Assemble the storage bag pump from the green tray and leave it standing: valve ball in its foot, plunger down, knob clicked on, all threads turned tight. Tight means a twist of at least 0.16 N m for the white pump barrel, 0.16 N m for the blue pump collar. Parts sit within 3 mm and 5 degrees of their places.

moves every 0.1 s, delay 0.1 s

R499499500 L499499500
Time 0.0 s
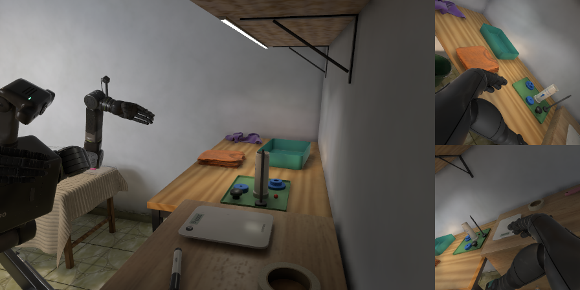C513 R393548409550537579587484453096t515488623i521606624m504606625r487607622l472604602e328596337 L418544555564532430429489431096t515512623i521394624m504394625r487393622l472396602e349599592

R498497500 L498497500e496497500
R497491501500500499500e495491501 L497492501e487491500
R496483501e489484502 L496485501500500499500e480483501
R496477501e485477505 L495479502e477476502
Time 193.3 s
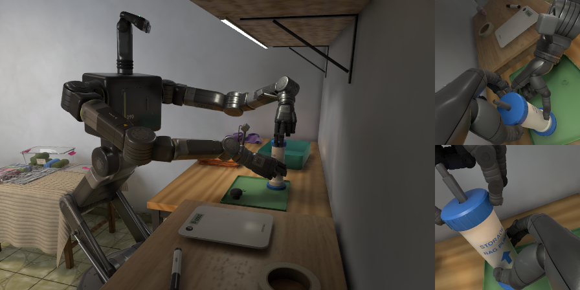C513 R555589520555556562575500434041t515517624i524573625m506572625r490543556l478542551e437555477 L556562522499600500523501597055t516488625i524418626m506419625r490460562l479460556e518535601

L498499499499444500500t500503500m500497500r500500503l500500502
L498499499499444500500l500500502
L498499498500444500500t500499500r500500502
L498499499500441500500r500500502l500500501
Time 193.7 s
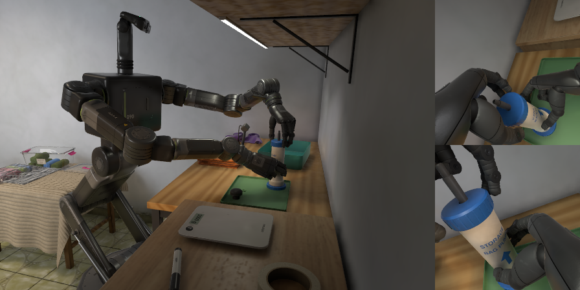C513 R555589520554556562575500434041t515517624i524573625m506572625r490543556l478542551e437555477 L556562522499600499446501584063t515493625i524415626m506415625r490460564l478460558e517538612

L498498499500439500500
L499498499500437500500t500497500i500504500m500505500l501501501
L499498499500436500500t500491500i500509500
L498499499501447500500i500504500m500505500
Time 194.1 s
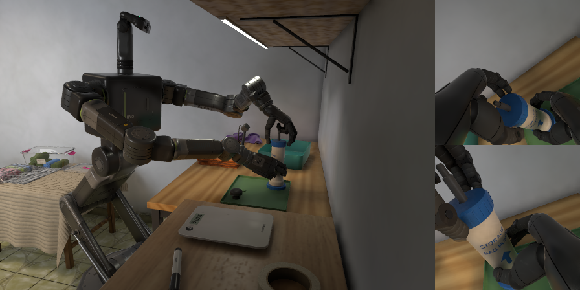C513 R555589520554556562575500434041t515517624i524573625m506572625r490543556l478542551e437555477 L556562522500600498402500519059t515491625i524416626m506417625r490460566l479461559e517538604

Rt501533491m501486496 L498498500501469499500t500497500i500505500m500505500
L499498501501498500500t501497499m500503499e500496498
L499499501501530500500t502483498i499510499m500508498r500499498l500499498e505499526
L499499501501552501500t503469493i498514497m500513496r500500497l500500497
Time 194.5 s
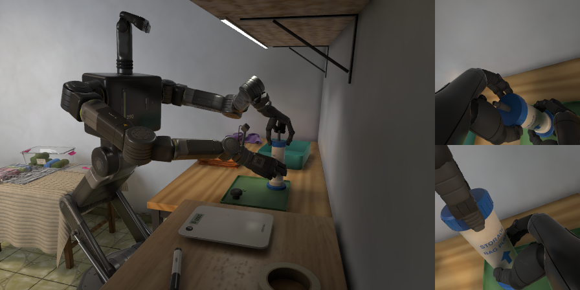C513 R555589520554556562575500434041t515517624i524573625m507573626r490543556l478542551e437555477 L556562522501600498401501489051t515488625i524422626m506421625r490460566l479461559e516537593

L498499501500562500500t502468493i498514497
L499498500500563500500t501470493i499516497m500514497r500500497l501500497
L499498500499561500500t501474495i499514498m500513498r500500497e500499528
L499498499499559500500t500478496i499512498m500511498r500500497l501499498
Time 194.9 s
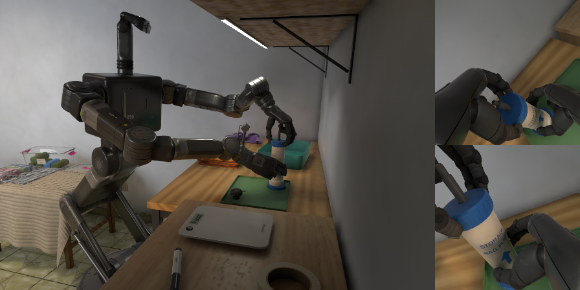C513 R555589520554556562575500434041t515517624i524573625m508573626r490543556l478542551e437555477 L556562522500600500422500562048t516485624i524422625m506422625r490460562l479461556e518539609

Rt502532491i497482495 L499498500499557500500t500482497i499510499m500509498r500500497l500500498
L499499499499557500500t500487498i499507499m500506499l500500498
L499499499499557501500t500495500i500503500m500503500r500499500l500501500
L499499499499557501500t500501500i499500500m500500501r500500502l500500501
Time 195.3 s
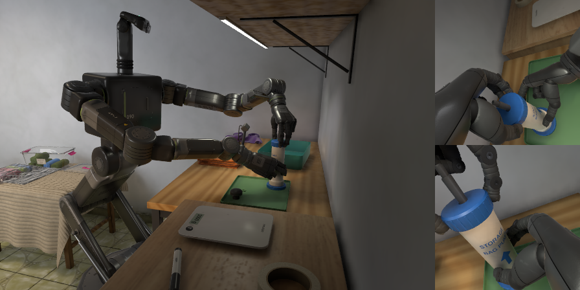C513 R555589520554556562575500434041t515517624i523573625m508573626r490543556l478542551e437555477 L556562522499600500485500599049t516486624i524422625m506422625r491460559l479461553e518538611

L498498500499543501500i500499500m500499500
L498498500500523500500t499501500i500498500m500498500
L498498500500492500500t499502500i500498500m500498500e501500509
L498499501501465500500t499505500i500495500m500495500l501500501
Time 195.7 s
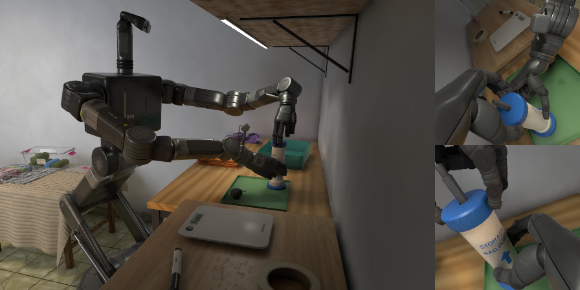C513 R555589520554556562575500434041t515517624i523573625m508573626r490543556l478542551e437555477 L556562522498600500531501595053t516488625i524420626m506420626r491460561l479461555e517534598

L498499501500449500500i500494500m500494500r500500502l500500502
L497499500500445500500i500496500l500501502e499510530
L497498498499444500500t500501500m500498500e497516513
L498499498499442500500r499500502l500500502e496518498
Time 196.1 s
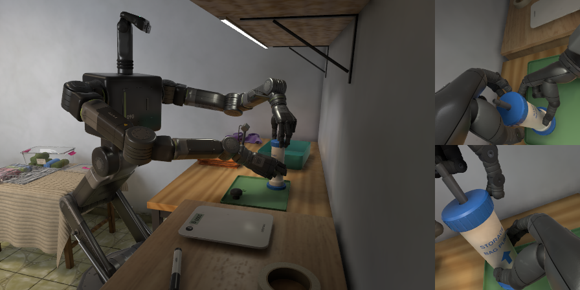C513 R555589520554556562575500434041t514517624i523573625m508573626r490543556l478542551e437555477 L556562522499600500469500595063t515492625i524415626m506414626r491460563l479461557e518537611

L499498499499440500500t500499500l500500502
L499498499500438500500
L498499499501436500500t500498500i499503500m501504500r500499502l500500502e500493465
L498498499501436500500t500492500i499505500m501505500
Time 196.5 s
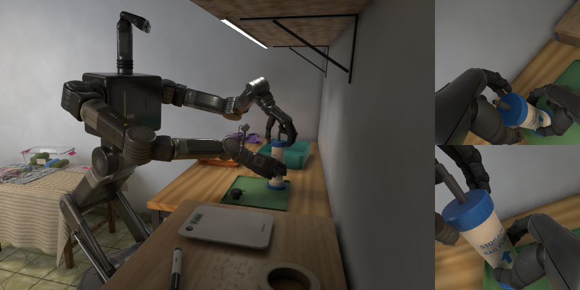C513 R555589520554556562575500434041t515517624i523573625m508573626r490543556l478542551e437555477 L556562522499600498411501545063t515492625i524415626m506414626r490460565l479461559e517542608

L499498500501441499500t500491500m500505500
L498498500501462500500t500496500i500505500m500506500
L498498500501482500500t500502500i500505500
L499499501t501495499i500503500m500504499r500500499
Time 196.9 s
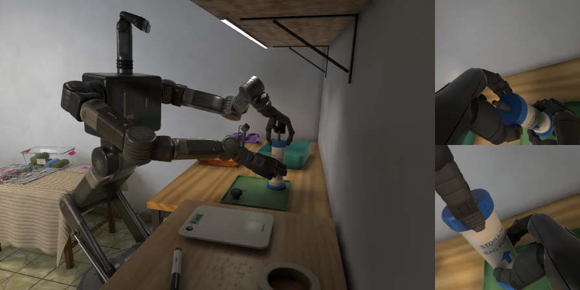C513 R555589520554556562575500434041t515517624i523573625m508573626r490543556l478542551e437555477 L556562522501600498401501483052t514487625i523420626m506420626r490459566l478461560e516539593

Lt502479497i499507499m500508498r500500497l501499498
Lt503466492i499512498m499513496
L499499500501513500500t503465491i499515497m499515495r500500497l501500497
L499499500500532500500t504464490i499518496m499518494r500500497l501500497e505501528
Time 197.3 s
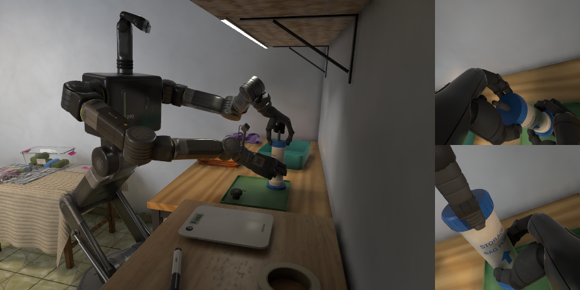C513 R555589520554556562575500434041t514517624i523573625m508573626r490543556l478542551e437555477 L556562522501600499402501482048t514485624i524422625m506422626r490459564l479460558e515539591

L500499501500548500500
L499499501500554500500t503465491m500518495r500500497l500500498
Rt503533491i499482495m498485495 L499498500500548499500t502467491i498516497m501516495r500500497l500500498
L499498500499536499500t502468492i498515497m501515496l500500498
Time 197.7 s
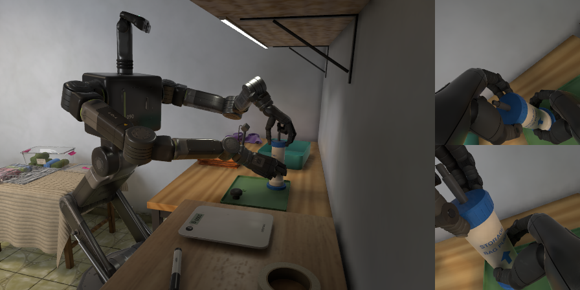C513 R555589520554556562575500434041t515517624i523573625m507573626r490543556l478542551e437555477 L556562522500600499408500540048t515485625i524423625m505423625r490460561l479461555e517540604

L499498499499527500500t501471493i498514498m500514497r500499497l500499498
L499499499499523500500t501472494i498513498m500513497l500499498
L499499500499522500500t501473494i499512498
L499499500500522500500t501474494r500499498l500499498
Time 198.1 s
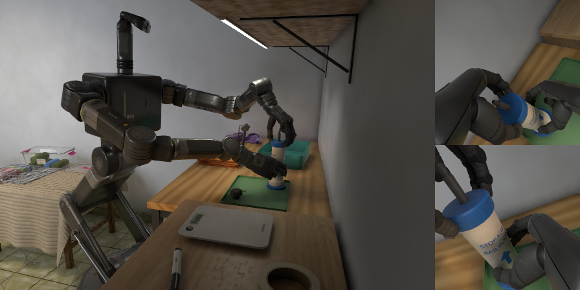C513 R555589520555556562575500434041t515517624i524573625m506573625r490543556l478542551e437555477 L556562522500600499427501568048t515485624i524422625m506422625r490459558l479460553e517541610

L499499500500522500500t501475495m500512497
L499499500500522500500t500475495r499499499l500499499
R498499500500499500500 L498499500499522500500t500474494m500513496r499499499e501497501
L498499500499522500500
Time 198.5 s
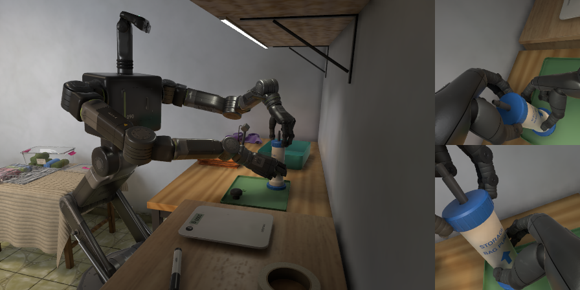C513 R555589520555556562575500434041t515517624i524573625m506572625r490543556l478542551e437555477 L556562522499600499452500588048t515485624i524422625m506422625r490458556l478458551e517541611

L499498500500522499500t501473494i498513498
L499498500500522499500t501471494i498514498m500514497
L499498499500522500500t501470493m500514496
L499499500500522500500
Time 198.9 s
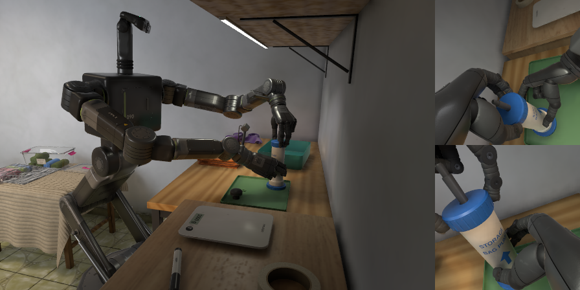C513 R555589520554556562576500435041t515517624i524573625m506572625r490543556l478542551e437555477 L556562522499600499476501597048t516485624i524422625m507422625r490457556l478458551e517540610

R499498500 L499499500500522500500
L498499500500522500500
L498498500500519500500
L498498499500514500500
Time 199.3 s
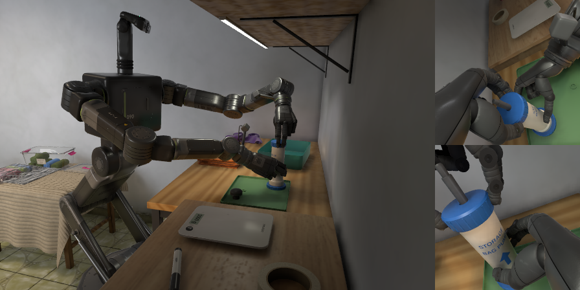C513 R555589520554556562575500434041t516516625i524573625m506572625r490543556l478542551e437555477 L556562522498600499507501600048t518485624i524422625m506422625r490457556l478458551e517538605

Rt500534491m500487496 L498498500500510500500t497470493i499515497
R498498500500500500500 L498498500500500500500
hold
Lt495470493
